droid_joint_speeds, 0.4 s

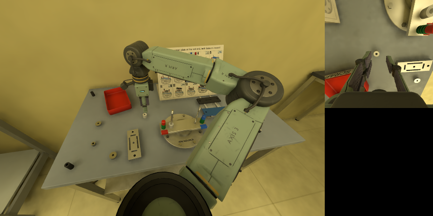R joints 47 109 -75 114 -66 95 -31, 630 101 942, -1 1 -100, -98 -20 1, 39. Torso joints 598. Base. Head 2 45. Camera 238 2 1329, 70 2 -71, 3 -100 0

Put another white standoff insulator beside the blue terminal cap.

[-0.09, -0.06, -0.16, -0.01, -0.11, -0.08, 0.03, 0.68, -0.002, 0.000, 0.000, 0.000, 0.00, 0.00]
